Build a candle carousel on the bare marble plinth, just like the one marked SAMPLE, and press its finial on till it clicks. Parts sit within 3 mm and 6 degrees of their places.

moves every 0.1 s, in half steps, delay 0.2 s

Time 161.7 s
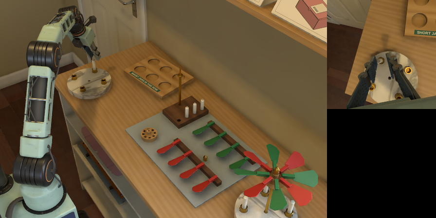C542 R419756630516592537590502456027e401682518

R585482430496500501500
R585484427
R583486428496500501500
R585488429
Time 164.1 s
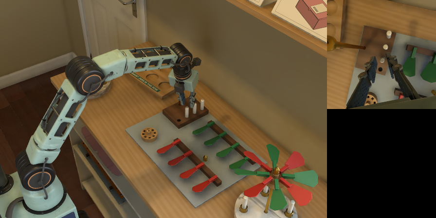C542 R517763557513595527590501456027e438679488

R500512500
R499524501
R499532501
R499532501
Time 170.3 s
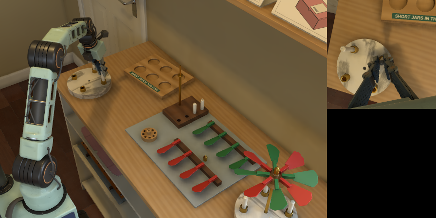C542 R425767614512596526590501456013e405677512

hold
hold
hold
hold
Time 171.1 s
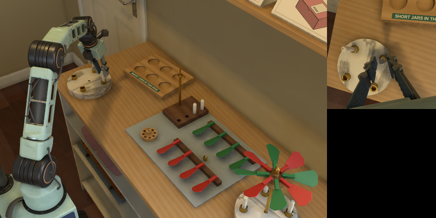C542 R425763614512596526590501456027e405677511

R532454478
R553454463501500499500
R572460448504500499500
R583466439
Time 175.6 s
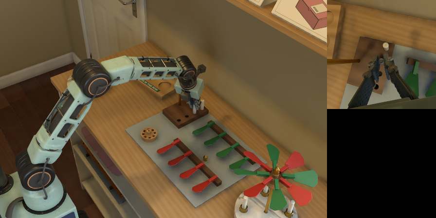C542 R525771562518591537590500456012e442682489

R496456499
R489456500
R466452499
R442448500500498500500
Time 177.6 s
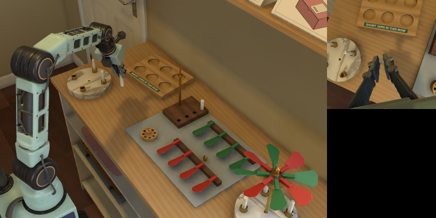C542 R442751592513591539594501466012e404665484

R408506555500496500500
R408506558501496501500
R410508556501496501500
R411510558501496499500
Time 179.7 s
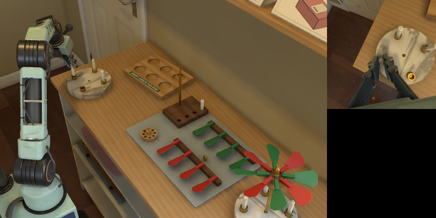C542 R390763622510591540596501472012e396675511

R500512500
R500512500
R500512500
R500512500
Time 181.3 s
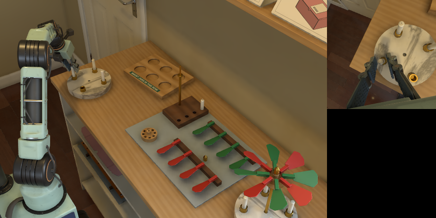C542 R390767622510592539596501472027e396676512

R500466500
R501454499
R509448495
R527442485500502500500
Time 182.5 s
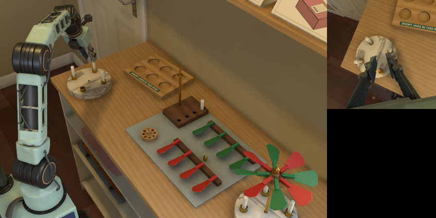C542 R422741604513591538594501466027e401667491

R594486445500508500500
R593488447500506500500
R597488445499508499500
R596490447499508499500
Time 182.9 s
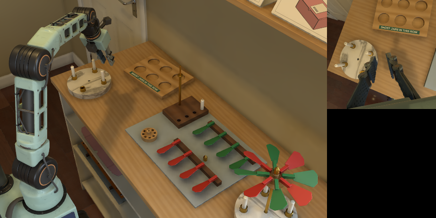C542 R440739594514591539592502462027e403665484

R596490447500508500500
R596490447500508500500
R594490448499508499500
R594492448499506499500
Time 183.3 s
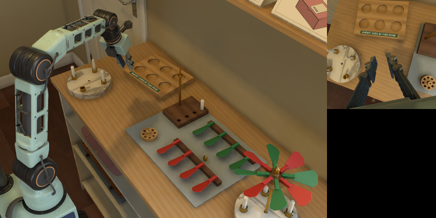C542 R464736581517591537590501456027e405664480

R596494450500508500500
R597496451500508500500
R597496454499508499500
R598500458499506499500
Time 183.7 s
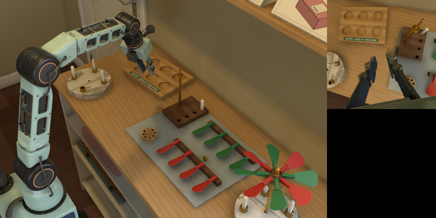C542 R486735569519591536587501451027e411665480

R601502461501506499500
R604508464501508499500
R601512472500508497500
R599524488499506499500
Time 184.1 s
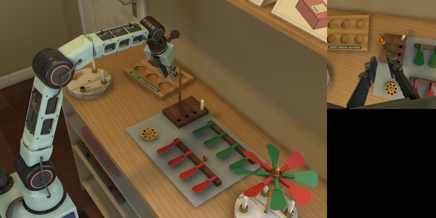C542 R505735562521591536585501447027e421669483

R588534505500504500500
R577548520501504499500
R566560531500506497500
R552576534500506497500
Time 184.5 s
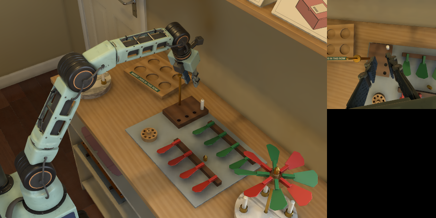C542 R525743562522591534583501444027e436678490

R538586528
R520570515501504499500
R504550507
R496526504
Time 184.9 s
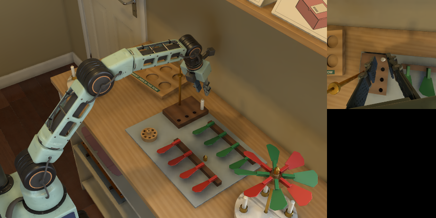C542 R534760568523591533581501441027e445687496

hold
R499500501
hold
hold
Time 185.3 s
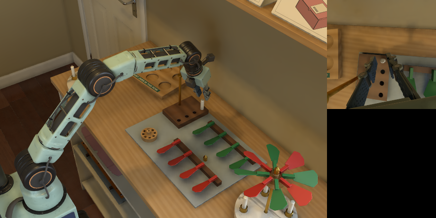C542 R533763568524591534581501441027e444687496

hold
R500512500
R500524500
R500532500
R500532500501500499500
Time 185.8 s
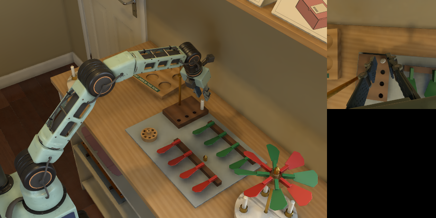C542 R533765568524591533581501441027e445687496

R500528500
R500520500
R500510500
R500504500
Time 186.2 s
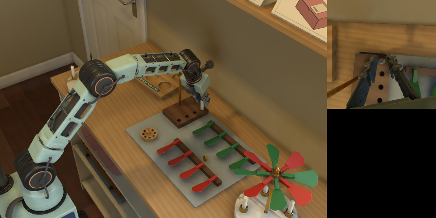C542 R533771568524591534581501441027e445688496

hold
R500500500500500500472
hold
hold
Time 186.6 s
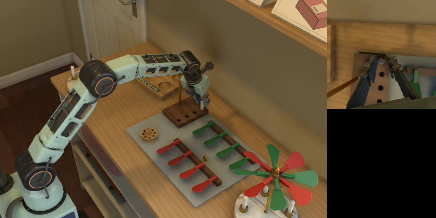C542 R533772568524591534581501441024e446688496

hold
hold
hold
hold
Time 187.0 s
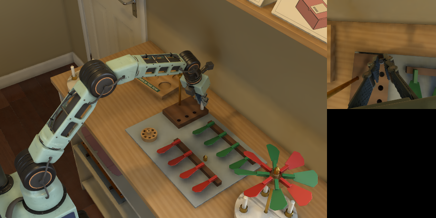C542 R533772568524591534581501441012e446688496

hold
R500484500
R500466500
R496452499
R489446494500498500500
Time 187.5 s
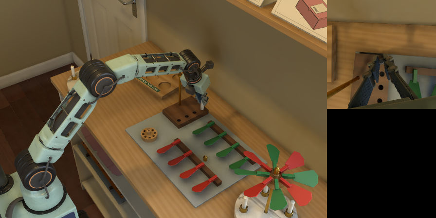C542 R533768568524591534581501441012e445687496

R471438481499496501500
R453430468499494501500
R437434466500492500500
R428448472500490500500
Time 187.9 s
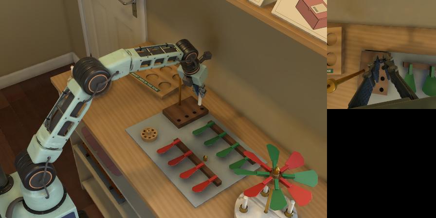C542 R527755564523591534582500443012e438680491

R414462486499490501500
R404474501500490503500
R395488518499488501500
R396498528499488501500
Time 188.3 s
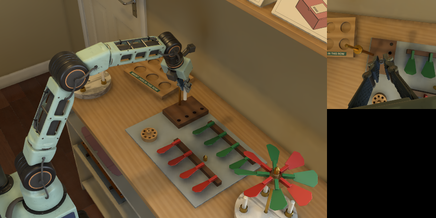C542 R509746561521590537586500449012e424670483

R397504535499488501500
R396506539499486501500
R399508539500486503500
R400510540500486503500
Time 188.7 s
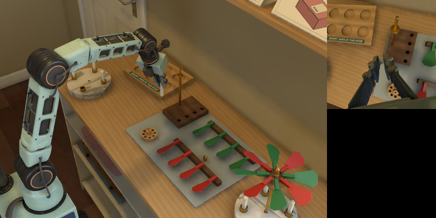C542 R483746569517591538591500459012e413666480

R399510542500486500500
R399510542500486500500
R399510542500488503500
R397510543501488501500
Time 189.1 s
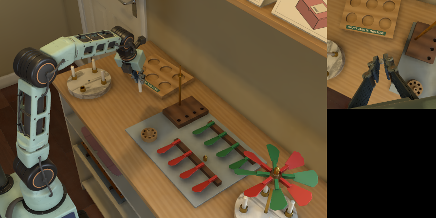C542 R461749578513591539595500468012e406664479

R400510541500486500500
R399510539500486500500
R400510540500488500500
R402512542500488500500
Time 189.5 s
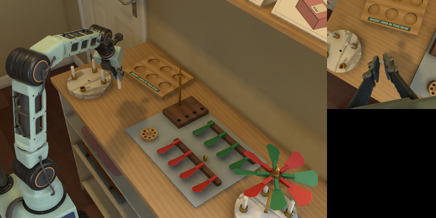C542 R441751586510591540597500476012e402664479

R399516542500488503500
R400520540501490501500
R405524536501492501500
R412530532500492500500
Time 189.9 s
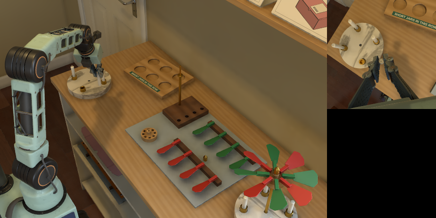C542 R417754595506591541599500485012e400664483

R430532526500492500500
R454528516
R480516505501498501500
hold
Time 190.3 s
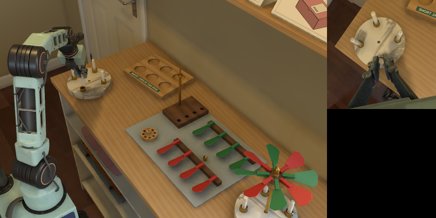C542 R404760600504591541599500489012e400666489

R500500500
hold
hold
R500504500
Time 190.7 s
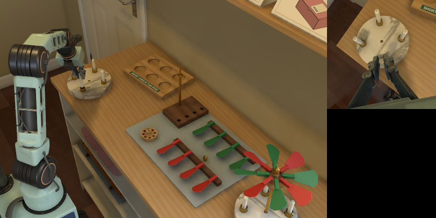C542 R403761600504591541599501489012e400666489

R500510500
R500512500
R500512500
R500512500
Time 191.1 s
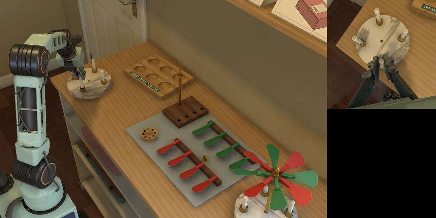C542 R403763600504591541599501489012e400666490

R500512500
R500510500
R500510500
R500512500
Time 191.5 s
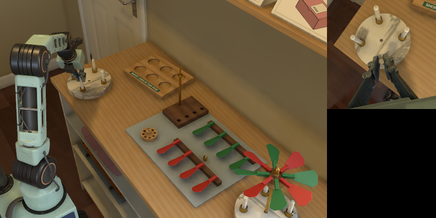C542 R403765600504591541599501489012e400666490

R500510500
R500506500
hold
hold
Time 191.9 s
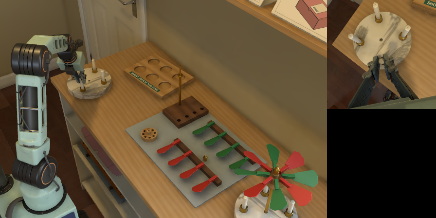C542 R403767600504591542599501489012e400667491

R500500500500500500515
hold
hold
R500500500
hold
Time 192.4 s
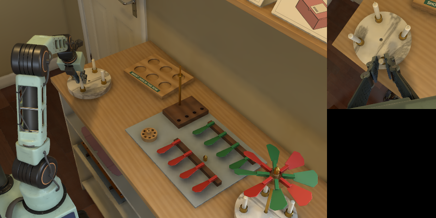C542 R403767600504591541599501489028e400667491

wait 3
R500484500
R500466500
R503460497
R510462496
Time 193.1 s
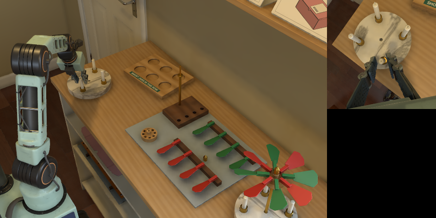C542 R403765600504591542599501489027e400666490

R533466488500502500500
R558468477
R581474466503504500500
R596478461
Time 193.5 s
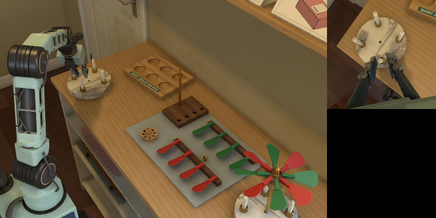C542 R408757598504591542599500489028e400665485

R603482457503506500500
R603486457503506500500
R601490458504506499500
R601492458504506499500
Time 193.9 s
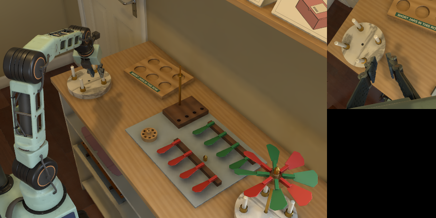C542 R429752590506590544599501485028e401663478

R603498460503506497500
R604504461503506497500
R605508462504506499500
R601508464503506500500
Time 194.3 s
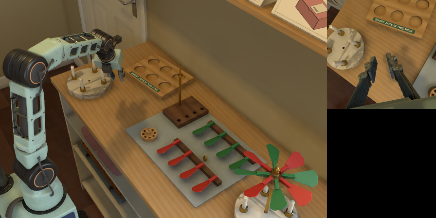C542 R452751581509588546598500481028e404663476

R607506461504506499500
R605506462504506499500
R604508464503506497500
R605510465503506497500
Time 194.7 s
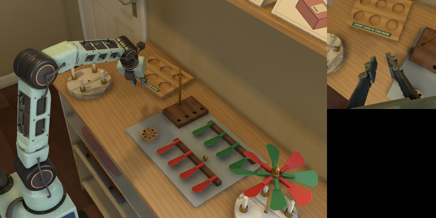C542 R477752572511587549597501477028e411665478

R605510468503506500500
R598510475503504500500
R578514486501504499500e544520516
R555512497
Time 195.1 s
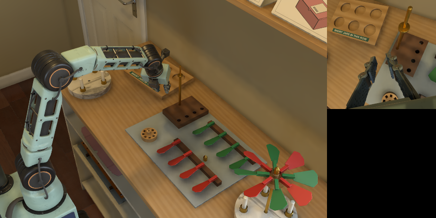C542 R500754565513586550596501473028e424669480

R525506503
hold
hold
R499500501501500499500
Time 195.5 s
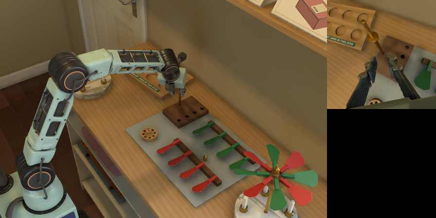C542 R508756565513586550596501472028e428672482

hold
hold
R501500513
R505500526
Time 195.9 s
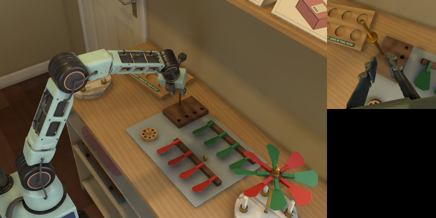C542 R508756565514585551596501472028e428672482

R509500533
R511500534
R508500531
R507500524
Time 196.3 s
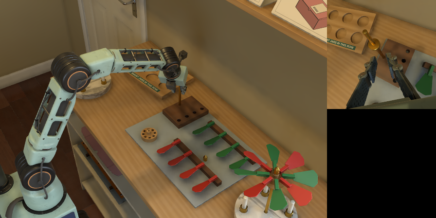C542 R509756570514585550596501472028e431674486

hold
R501500504
hold
R500500500501500499472
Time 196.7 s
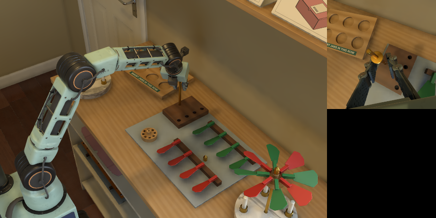C542 R510756574514585550596501472027e432675488

hold
hold
hold
hold
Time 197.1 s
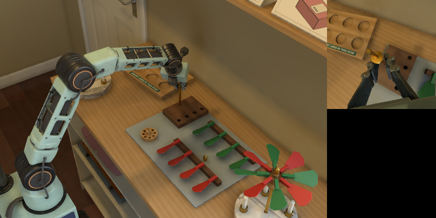C542 R510756574514585551596500472010e432675487

hold
hold
hold
R500482500
R500466500
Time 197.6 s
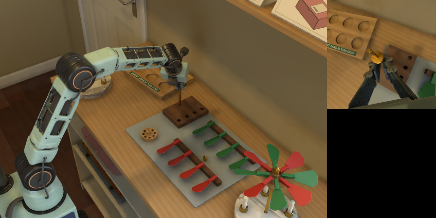C542 R510756574514585551596500472009e432675487

R497454500
R489454503
R467450509
R443448516
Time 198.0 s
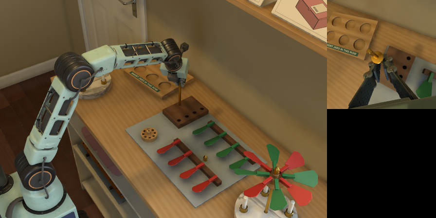C542 R510749574514585551596500472009e430674487

R420452521
R409458524
R403466526
R399476528499500501500
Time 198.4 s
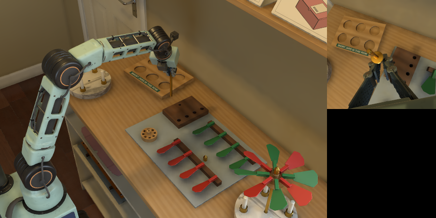C542 R496739578515585551596500472009e419668484

R396486531
R396492531
R400498529
R399500531
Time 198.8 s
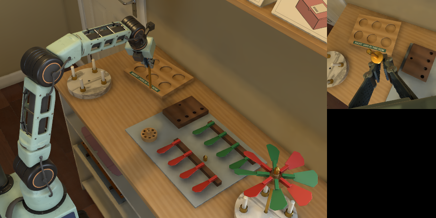C542 R473734584515585550596500472009e408665480

R398504532
R399508531
R396510533
R399510536
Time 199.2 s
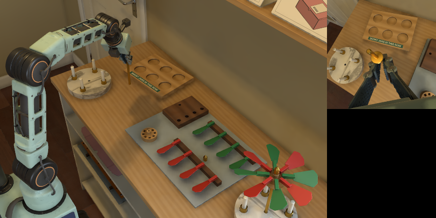C542 R451735591514585550596500472009e401663478

R400512540
R406516543
R413520553
R422524561
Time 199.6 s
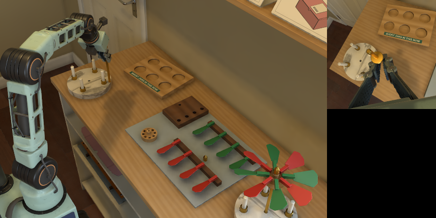C542 R429738599514585550596500472009e398663480

R435530565
R446536563
R459536547
R471528528
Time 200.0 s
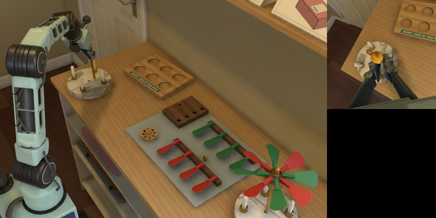C542 R412745614514586550596500472009e399667493

R486514508
hold
hold
hold
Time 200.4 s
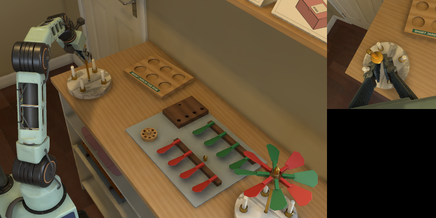C542 R408749617514585550596501472009e399668497

R500500500
R500504500
R500508500
R500512500
